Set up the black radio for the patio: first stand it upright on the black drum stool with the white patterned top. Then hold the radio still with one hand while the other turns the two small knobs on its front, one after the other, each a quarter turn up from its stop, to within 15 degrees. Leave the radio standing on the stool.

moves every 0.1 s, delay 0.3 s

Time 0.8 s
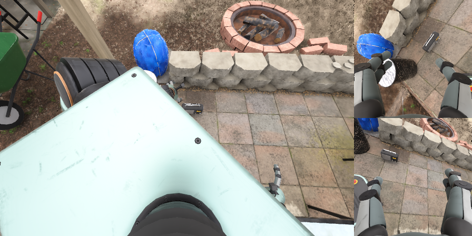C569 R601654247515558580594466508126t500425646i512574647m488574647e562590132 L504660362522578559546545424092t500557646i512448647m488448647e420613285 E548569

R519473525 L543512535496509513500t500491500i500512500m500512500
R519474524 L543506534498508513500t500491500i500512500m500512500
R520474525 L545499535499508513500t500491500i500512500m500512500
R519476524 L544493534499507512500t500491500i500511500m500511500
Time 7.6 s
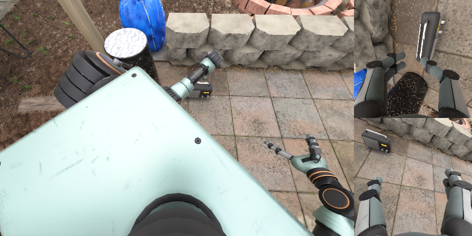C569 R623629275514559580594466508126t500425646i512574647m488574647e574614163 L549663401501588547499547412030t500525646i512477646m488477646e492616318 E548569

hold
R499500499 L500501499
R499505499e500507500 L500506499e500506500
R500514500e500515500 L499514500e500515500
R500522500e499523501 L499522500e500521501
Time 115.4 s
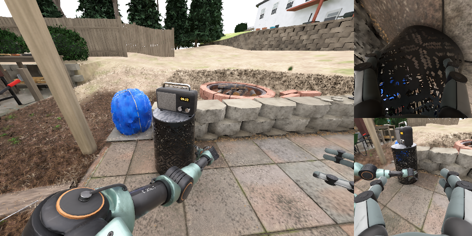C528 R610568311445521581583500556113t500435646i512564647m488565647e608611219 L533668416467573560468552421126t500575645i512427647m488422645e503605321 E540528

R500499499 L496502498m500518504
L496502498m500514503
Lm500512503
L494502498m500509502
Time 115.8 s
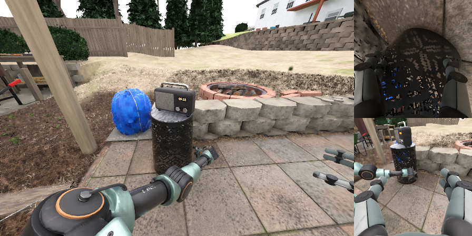C528 R610568311445521581583500556113t500435646i512564647m488565647e608611219 L533669415467573559471552420126t500575646i512427647m488435650e503605322 E540528

Lm500507502
Lm500506501
L496500499m500505501
L501498498m500503501
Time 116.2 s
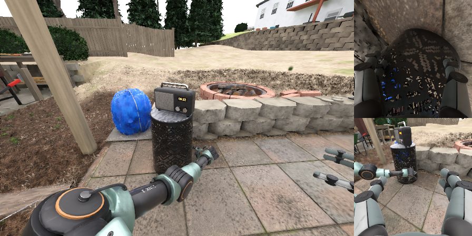C528 R610568311445521581583500556113t500435646i512564647m488565647e608611219 L533669415467574559472552419126t500575646i512427647m488435650e503604322 E540528

L507495498500497498500m500502501
L513492497502496496500m500500501
L515489499503496494500m500494498
L512488502504495492500m500492497
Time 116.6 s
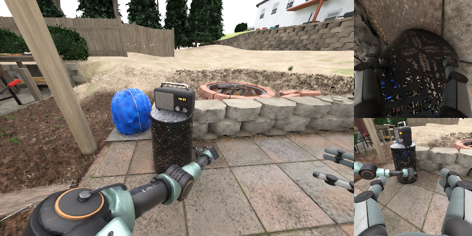C528 R610568311445521581583500556113t500435646i512564647m488565647e608611219 L533669415466574558473552419126t500575646i512427647m488435650e503604322 E540528

L508487507505494491500m500492497
L506487509506493490500
L505486510506493491500
L504487510506494491500
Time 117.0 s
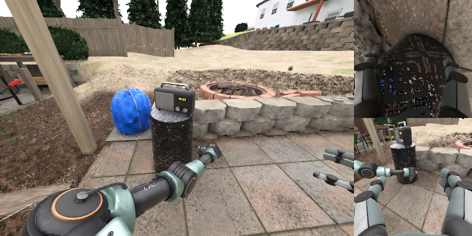C528 R610568311445521581583500556113t500435646i512564647m488565647e608611219 L539665415469574560483557420126t500575646i512427647m488430648e506600323 E540528

L502487510506495491500
L494492511505495492500
L490494512504496494500
hold
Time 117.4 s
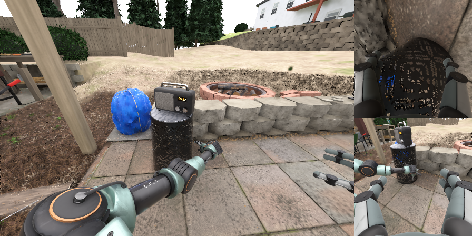C528 R610568311445521581583500556113t500435646i512564647m488565647e608611219 L541659420473572563498565424126t500575645i512426647m488426647e507597324 E540528

L498499502
hold
hold
L496498499
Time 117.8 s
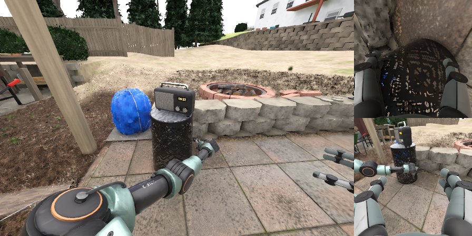C528 R610568311445521581583500556113t500435646i512564647m488565647e608611219 L539658423475571565506568427126t500575645i512427647m488426647e504599325 E540528

L493498498
L490499499
L488499499
L484499499
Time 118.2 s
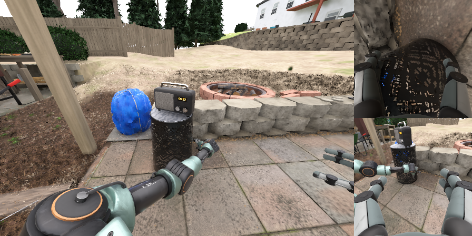C528 R610568311445521581583500556113t500435646i512564647m488565647e608611219 L538658423475571565506569427126t500575645i512427647m488426647e504600325 E540528

L480500499m500501500
L475499500501496499500
L470499500
L467499500m500501500
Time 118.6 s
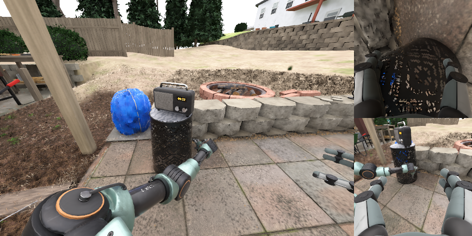C528 R609568311445521581583500556113t500435646i512564647m488565647e608611219 L536658423477572566503568427126t500575645i512427647m488425647e501605323 E540528

L466500499
L466499499
L466499499
L467499500
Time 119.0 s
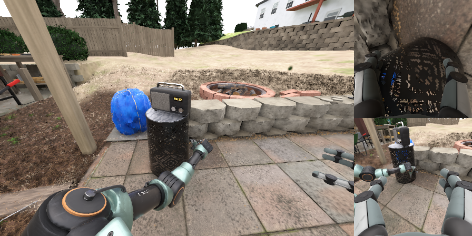C528 R609568311445521581583500556113t500435646i512564647m488565647e607611219 L529658422477571566501568427126t500575645i512427647m488426646e495611321 E540528

R500499499 L467499499m500502501
L466499499m500503501
L466499499
L467499499m500503501
